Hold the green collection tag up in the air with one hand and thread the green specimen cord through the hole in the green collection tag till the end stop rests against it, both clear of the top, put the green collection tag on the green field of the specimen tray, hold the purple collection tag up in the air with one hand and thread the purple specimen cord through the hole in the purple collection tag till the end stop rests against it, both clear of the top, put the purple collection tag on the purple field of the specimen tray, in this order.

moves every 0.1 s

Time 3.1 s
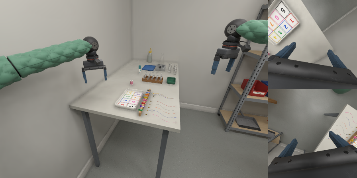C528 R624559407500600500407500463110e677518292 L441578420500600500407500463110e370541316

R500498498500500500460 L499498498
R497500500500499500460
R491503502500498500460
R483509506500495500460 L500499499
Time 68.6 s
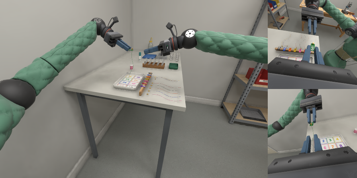C528 R515531409407531522523500597013e666528322 L493529415580550466460500408014e399553332

R478511479 L463498485500505500500
R480510481 L467500487500504500500
R484507485 L473505490500503500500
R489505489 L482511494500503500500e495508498
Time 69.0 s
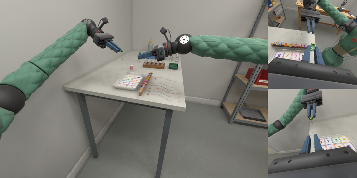C528 R507536402407531522523500597013e665525323 L480530411578550462456501410014e390556329

R493503492 L489515497e498506500
R496500495 L496518501e504509503
L500519505
L503519509500500501500
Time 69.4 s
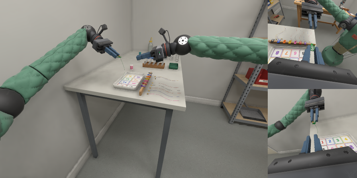C528 R506536401407531522523500597013e664524323 L479537412577550461454500411014e388559328

L505518511
L506515513501500501500
L506514516
R499498498 L506513518501500502500
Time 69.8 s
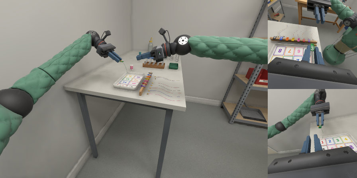C528 R506536401407531522523500597013e664524323 L482546420576551461454500411014e394561330

L507512518501500502500
L507511518502500502500
L507512518
L507513517501499502500
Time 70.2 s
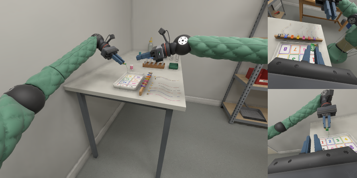C528 R506536401407531522523500597013e664524323 L485552428575553461454500411014e404558334

L507514516501499502500
L506514515502500502500
L505515514502500502500
L505518512502500503500
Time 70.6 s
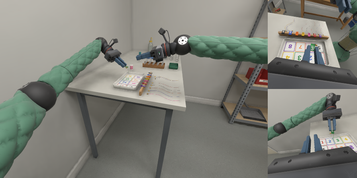C528 R505536401407531522523500597013e664524323 L487559436573556462454500411014e414557336

L504520510502500503500
L503520509502500503500
L504520508502500503500
L504521507502500504500
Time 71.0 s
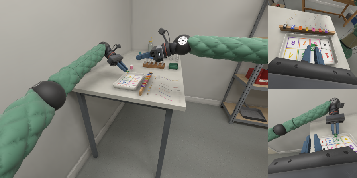C528 R505536401407531522523500597013e664523323 L489567440571560463454500411014e422557338

L503520507502500504500
L502518506503500505500
L502517504504500507500
L500515503505499509500e523490503
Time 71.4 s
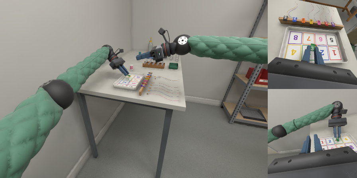C528 R505536401407531522523500597013e664523323 L490576444566567465454500411014e430556339

L499512502506499510500e518491502
L498508501506500510500e517494500
L498507500505500509500
L499504499503500507500
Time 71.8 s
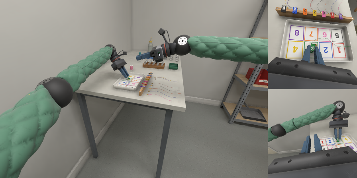C528 R505537401407531522523500597013e664524323 L490582446555579472454500411014e430554339

L499504498502500504500
L500500497502500502500
hold
hold
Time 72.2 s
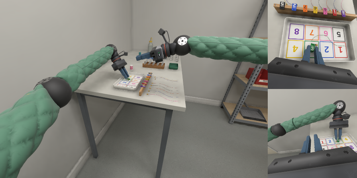C528 R505537401407531522523500597013e664524323 L490583446552581473454500411014e429553339

hold
hold
hold
hold
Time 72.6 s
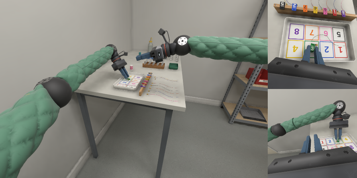C528 R505537401407531522523500597013e664524323 L490583446552581473454500411014e429553339

R500499498500499499500
R500501499499497498500
R500503500499493495500
R500505500499490492500
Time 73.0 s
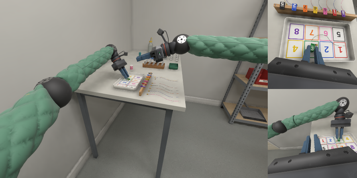C528 R505539401408536515516500599013e663524325 L489583446552581473454500411014e429553339

R501506500499488491500
R502508500499486489500
R502509502500485488500
R503509503502485487500
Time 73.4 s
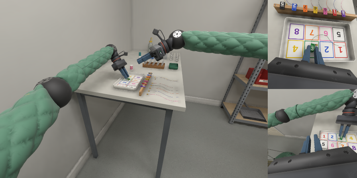C528 R507543402414551496495500600013e657520330 L490583446552581473454500411014e429553339

R503510504503485487500
R504509504503485487500
R504509503503485488500e476489520
R503507502503485489500e476491520
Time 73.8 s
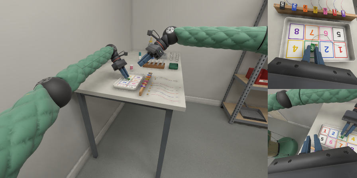C528 R509547404428566480472498596013e649514336 L490583446552581473454500411014e429553338

R503506502502485489500
R502505501502486490500
R502506501504485490500
R503506503505485490500
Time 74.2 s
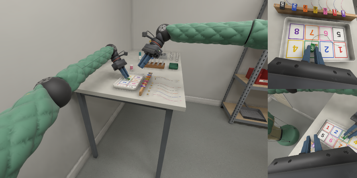C528 R510550405442576470454500589013e640508342 L490583446552581473454500411014e429553338

R503506504506485490500
R503507504507485490500
R504508505507485490500
R504508506508485491500
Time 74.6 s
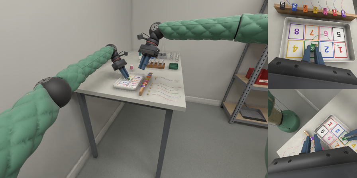C528 R512555408463587467433500574013e632503346 L490583446552581473454500411014e429553338

R504507506508486492500
R504506505509485492500
R504506506509485492500e482498511
R503506507510485492500
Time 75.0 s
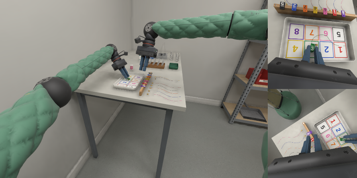C528 R514558412481594472418500557013e625499348 L490583446552581473454500411014e429553338

R503507507510485493500
R503506507510485494500
R503506507511485495500
R502505507511486496500
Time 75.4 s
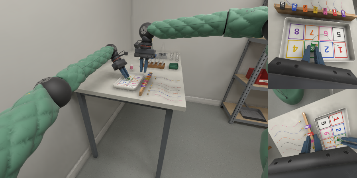C528 R515562415493599485407499537013e622497349 L490583446552581473454500411014e429553338

R501506508511485496500
R499507510511485497500
R496508512510484497500
R493509514510484498500e490508512
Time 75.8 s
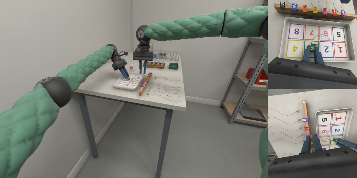C528 R514565421500600499401500514013e620496350 L490583446552581473454500411014e429553338

R489510516509484499500
R488512518509483500500
R486512519509483500500
R486512518509484501500
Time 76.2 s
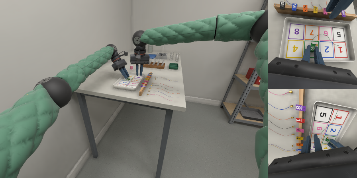C528 R510571428499599510400500492013e616499354 L490583446552581473454500411014e429553338

R486511517509484502500
R487511517509483502500
R487510515508485502500
R489508513506488502500
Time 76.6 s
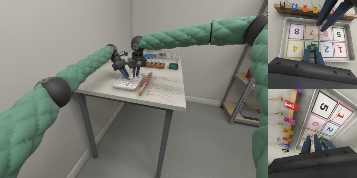C528 R503577436492597522406500466013e614502357 L490583446552581473454500411014e429553338

R492505509504491502500
R495503505503494501500
R498500502502497501500
Re497509506
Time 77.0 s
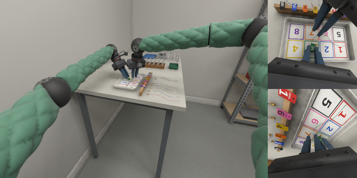C528 R502579439489596525409500459013e614504358 L490583446552581473454500411014e429553338

R499498499
hold
hold
hold
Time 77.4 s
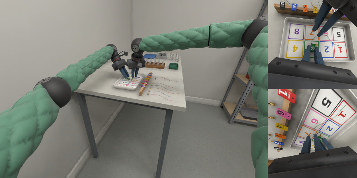C528 R502579439488596525409500459013e614505358 L490583446552581473454500411014e429553338

hold
R498501500500502500500
R497505502500504499500
R496508503500504499500
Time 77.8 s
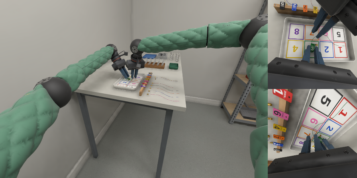C528 R501581440490596525407500462013e613505359 L490583446552581473454500411014e429553338

R496509503500504500500
R497508501501503500500
R499506500
R500503499
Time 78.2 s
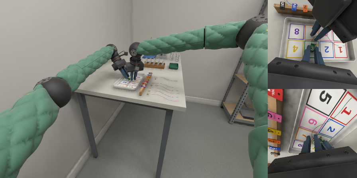C528 R500584441491596526406500465013e611505360 L490583446552581473454500411014e429553338

R500502499
hold
hold
R499498498500500500497
